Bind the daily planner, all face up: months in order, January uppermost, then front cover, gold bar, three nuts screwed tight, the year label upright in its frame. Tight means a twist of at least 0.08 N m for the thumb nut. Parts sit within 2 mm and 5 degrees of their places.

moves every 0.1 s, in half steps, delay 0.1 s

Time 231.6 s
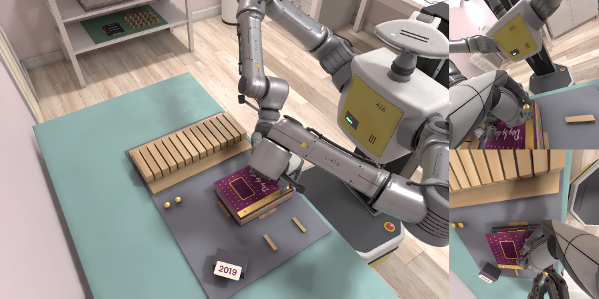C548 R518692403479518404505598518000t517539634i517563635m507547580r489543571e521616519 L541696390500600500441500419010t516466634i526440635m507440635r489453560e601643337

L500498500500482500500t500501500i500499500m500499500
L500498500500464500500
L500498500500438500500t500501500i500499500m500499500e548486478
L500498500500410500500t500501500i500498500m500499500
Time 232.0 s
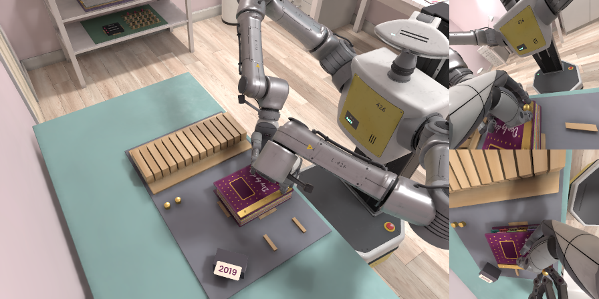C548 R518692403479518404505598518000t517539634i517563635m507547580r489543571e521616519 L541696391500600500458500409014t515468634i526438635m507438636r489453560e604642336

L500498500498394501500t499504500i500495500m500496500e592466474
L502498499501390502500t499505500i500492500m500490499r500502505
L500496500502394503500t500503500i500493500r500503507e590448495
L500498500500398503500t500499500i500495500r500503507
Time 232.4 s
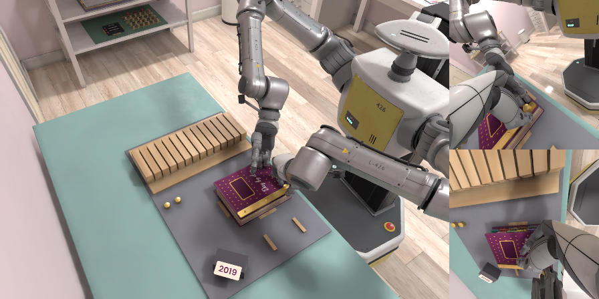C548 R518692403479518404505598518000t517539634i517563635m507547580r489543571e521616519 L541696390501600499532499405025t515472634i526432635m507431635r489454563e621635331

Rm499503504 L498498501500406503500r500501505
L501498502501414504500r500500504
L501498502501420504500r500500503e529444531
L502498503500424503500
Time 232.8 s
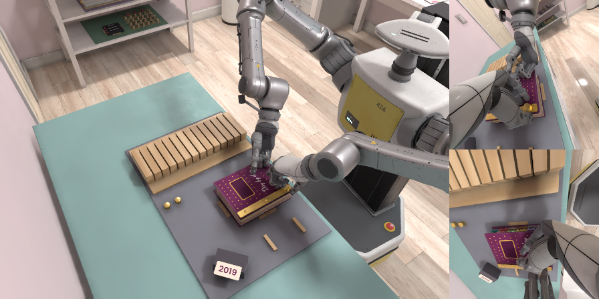C548 R518692403479518404505598518000t517539634i517563635m506547580r489543571e521616519 L540696390501600500584499445027t515471634i526428635m507428635r489456570e634622334

L501498504500422503500
L500498503500418503500
L500498500500414503500e465482523
Rm500503503 L500500500498406501500
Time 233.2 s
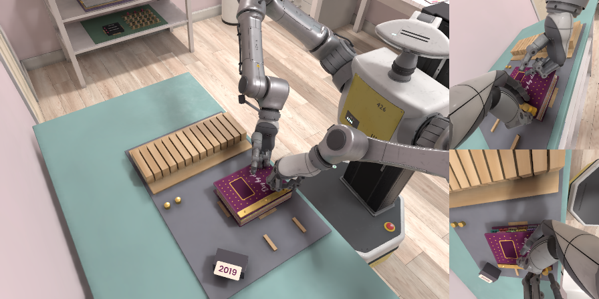C548 R518692403479518404505598518000t517539634i517563635m506547581r489543571e521616519 L540696390501600500600499501026t515471634i526428635m507428635r489456571e634617338

L500498503498398501500e431454562
L500498503498394501500
L500498500497390500500e413444599
Rm500504503 L502498499499386498500
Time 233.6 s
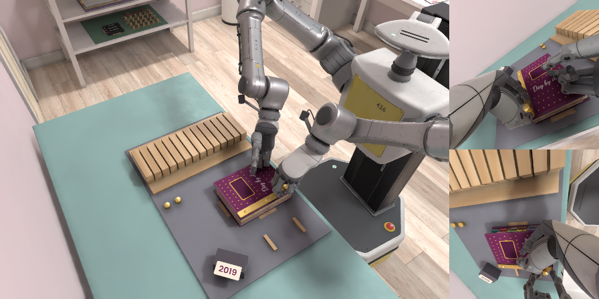C548 R518692403479518404505598518000t517539634i517563635m506547580r489543571e521616519 L540696390500600502573499569026t515471634i526428635m507428635r489456571e622608349

L501498502496384498500e416462609
L503500500496386498500
L503498500498386497500
L503498500498386497500e433502575
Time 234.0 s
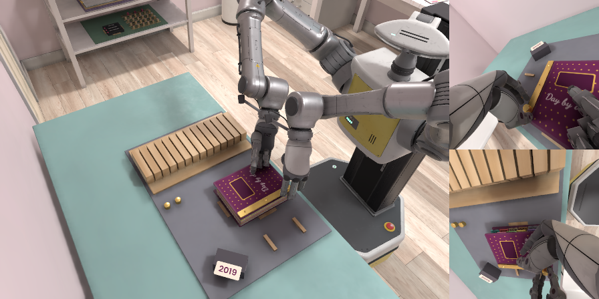C548 R518692403479518404505598518000t517539634i517563635m507547580r489543571e521616519 L540696389499600501497499600026t515471634i526428635m507428635r489456571e606601370

L502500503498394497500
L502500503498410497500e455498571
Rm500503504 L503500500499438498500e473488579
L501498502500470500500
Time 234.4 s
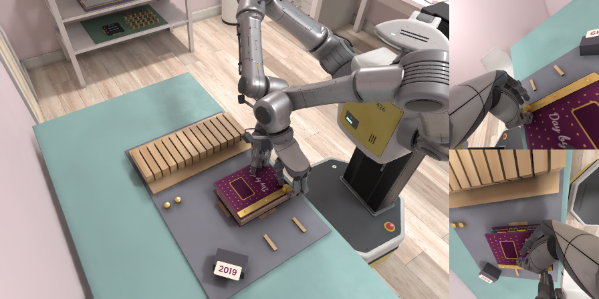C548 R518692403479518404505598518000t517539634i517563635m507547580r489543571e521616519 L541696390500600500432500574026t515471634i526428635m507428635r489456571e595601384

hold
hold
hold
Rm499503503 Lt501497500i500503500m500502500
Lt501495500i500505500m500504500
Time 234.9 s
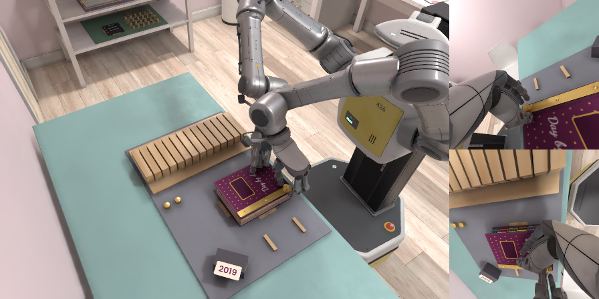C548 R518692403479518404504598518000t517539634i517563635m507547580r489543571e521616519 L541696390500600500427500568026t515471634i526428635m507428635r489456571e594599390

Lt501495500i500505500
Lt501496500i500505500m500504500
Lt500501500i500505500m500504500
L502498499t500501500i500505500m500504500
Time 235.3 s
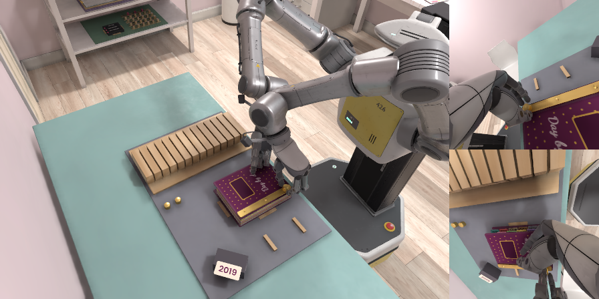C548 R518692403479518404505598518000t517539634i517563635m507547580r489543571e521616519 L541696390500600500427500568017t516466635i526434635m507432635r489456571e594599390

Li500505500m500504500
Li500505500m500504500
Li500501500m500504501
Lm500504500
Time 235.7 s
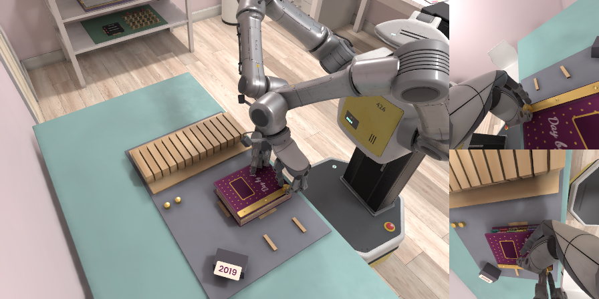C548 R518692403479518404505598518000t517539634i517563635m507547580r489543571e521616519 L541696390500600500427500568013t516468635i526439636m507437635r489456571e594599390

Rm499504503 Lt500498500i499502500m500501500
Lt501493499i499505499m500502499r500500499
Lt501489498i499507498m500504498r500500497
Lt501491498
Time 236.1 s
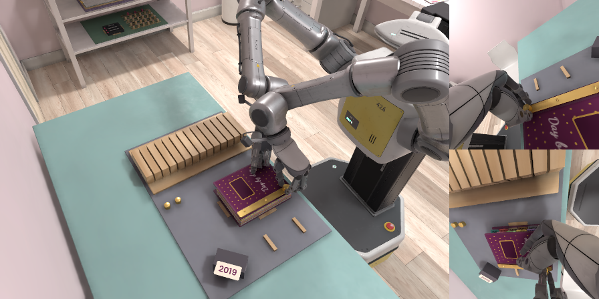C548 R518692403479518404505598518000t517539634i517563635m506547580r489543571e521616519 L541696390500600500427500568011t516467635i526440636m507439636r489456571e594599390

Rm500503504 L500500500500510500500t501491498r500500497
L500500500500532500500t501492497r500500497
L500498500500560500500t501492497r500500497e524486493
L500498500498590501500
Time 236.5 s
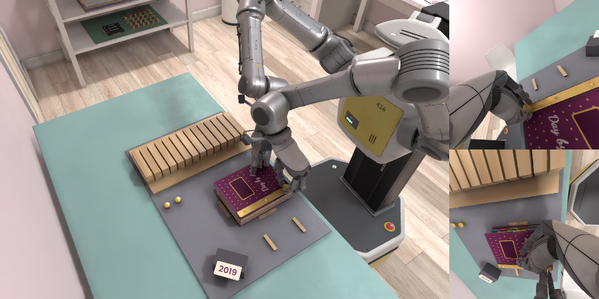C548 R518692403479518404505598518000t517539634i517563635m506547580r489543571e521616519 L541696390500600500434500575009t516465635i527441636m507439635r489456567e595599389

L500498500500608503500t501490498m499504498r500499497
L500498500501614502500t501489497i498506497m499505497
L500498500501614502500t501489497r500499497
L500498500501614502500t501489497i498506498r500499497e573510403
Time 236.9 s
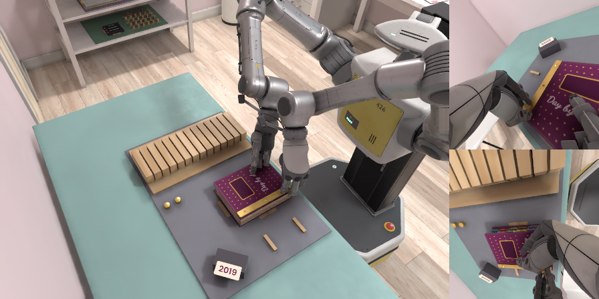C548 R518692403479518404505598518000t517539634i517563635m506547580r489543571e521616519 L540696390501600500502500600009t516465634i526441636m506440635r489455563e605595381

L501498502501614502500t501489497m500504498
L501496502501614502500t500489497r500499499
L501498502503610500500t500489497r500499499e580556389
L501498502503606500500t500490497m500505498
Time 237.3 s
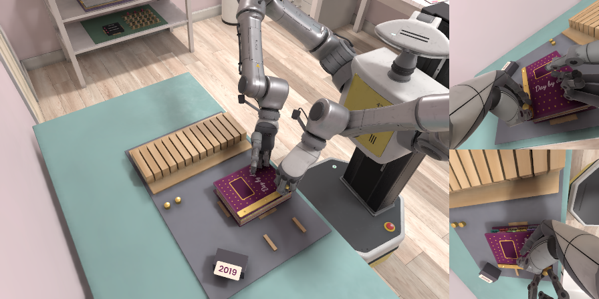C548 R518692403479518404505598518000t517539634i517563635m506547580r489543571e521616519 L540696390501600499576500565009t516465634i526441636m506439635r489454561e620600359

Rm500503503 L501498502504600502500t500490497
L503498500504594502500t500490497e549550438
L503498500503586500500t500490497
L500498500503578500500t500490497i498507497e513526473
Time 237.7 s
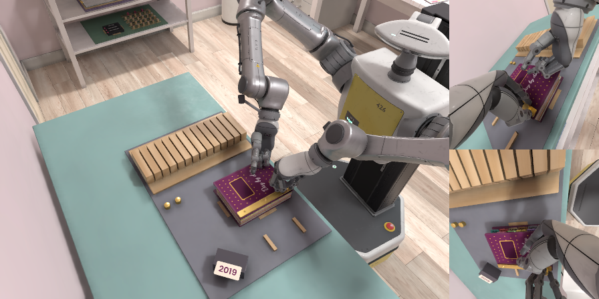C548 R518692403479519404504598518000t517539634i517563635m507547580r489543571e521616519 L540696390501600499600499496009t516464634i526441636m506439635r489454560e634611343

L500498500501572502500t499491497i498508497e499548464
L500498500501572502500t499490497e487572450
L500498500500576500500t499490497
L502498499500586497500t499489497
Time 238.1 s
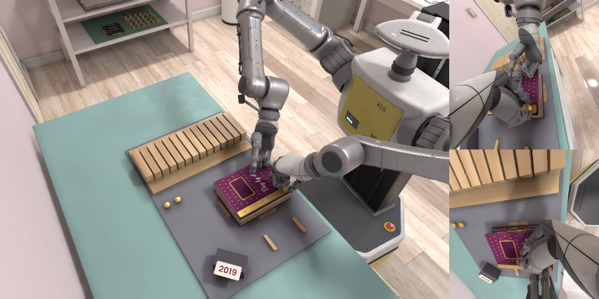C548 R518692403479518404504598518000t517539634i517563635m507547580r489543571e521616519 L540696390499600499583500444009t516465634i526441636m506440635r489454560e635620336

L501496502500594497500t499490497
L501498502500602497500t499490497
L501498502500608497500t499490497e407556505
L501498502500612497500t499490497
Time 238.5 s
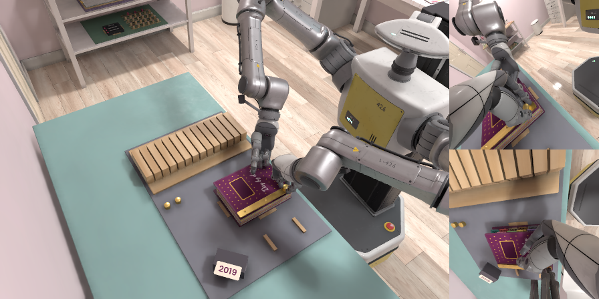C548 R518692403479518404504598518000t517539634i517563635m507547580r489543571e521616519 L541696390499600499529499404009t516465634i526441636m507439635r489454560e624634330

L501496502500608497500t499490497e399536530
Rm500504504 L503496500499592496500t499490497
L501496502498570497500t499490497
L501498502498538497500t499489497e459508522
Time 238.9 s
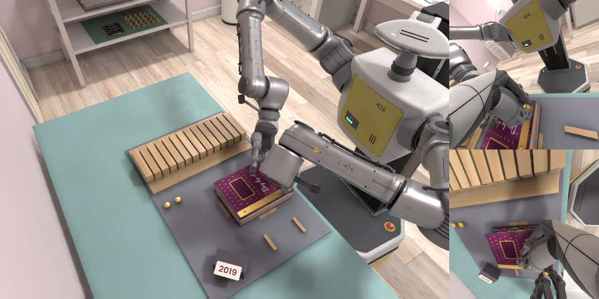C548 R518692403479518404505598518000t517539634i517563635m507547580r489543571e521616519 L541696390499600501456500410009t516465634i526441636m507439635r489454560e605642335

Lt499489497m500504498
Lt498490497i499506497
Lt498492498i499505498m500502499
Lt499495499i499503499m500501499
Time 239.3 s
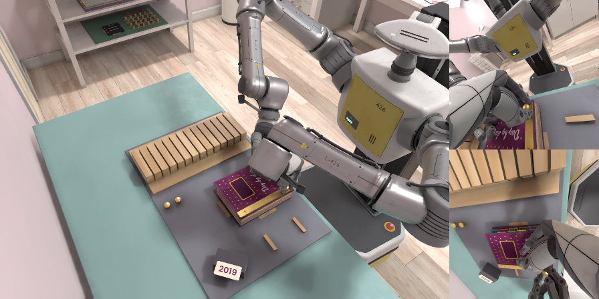C548 R518692403479518404504598518000t517539634i517563635m507547580r489543571e521616519 L541696390500600501441501419009t516466634i526442635m507440635r489454560e601643337

L501496502500496500500t500499500i499501500m500501500
Rm499504503 L501496502500486500500t500500499i499500500m500499500
L500496500500466500500t500500499i500499500
L500496500498444501500t500500499e543486481
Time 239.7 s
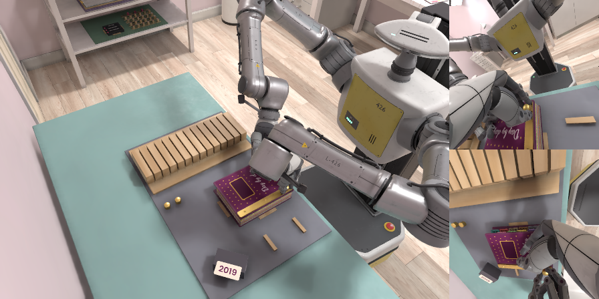C548 R518692403479518404504598518000t517539634i517563635m507547580r489543571e521616519 L541696390500600500445500417011t516467634i526440636m507439635r489454560e602643337

Rm499503504 L500498500498418501500t500501500i500499500m500499500
L500498500500396500500t499503500i500497499m500497499e589466473
L500498500501390502500t499506500i500490499m500490499r500502504
L500496500502392503500i500489500m500491500r500501506e592450491
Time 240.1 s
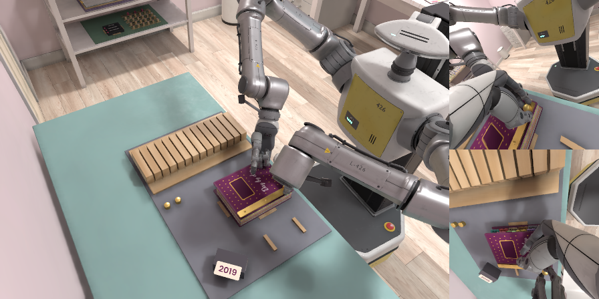C548 R518692403479518404505598518000t517539634i517563635m506547580r489543571e521616519 L541696390501600499498499400015t515469634i526438636m507437635r489454560e615638332

L500498500500398503500t500502500r500501506
L500498500500406503500t500499500i500498500r500501506
L501498502501414504500t500498500r500501505e547438528
L501498502501418504500t500498500m500501500r500501504
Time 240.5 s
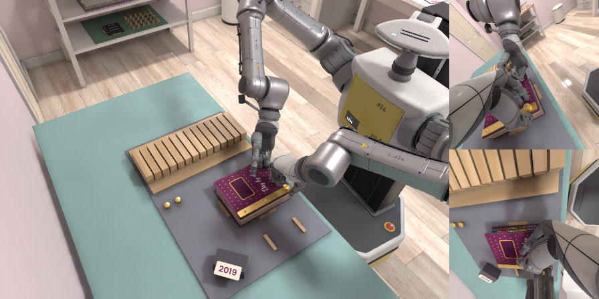C548 R518692403479518404505598518000t517539634i517563635m506547580r489543571e521616519 L540696390501600499567498426029t515473634i526428636m507428635r489456567e631626333

L502498503500422503500
Rm500503504 L502500503501424502500
L501500502500420503500
L500500500498414501500e467484519
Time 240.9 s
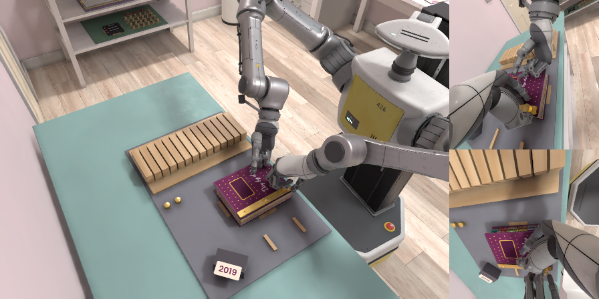C548 R518692403479518404505598518000t517539634i517563635m506547581r489543571e521616519 L540696390501600500597499475026t515471634i526428635m507429635r489457571e636617338

Rm500504503 L500498500498408501500
L500498500498400501500e433456558
L500500500497394500500
L500500500497390500500e410442598
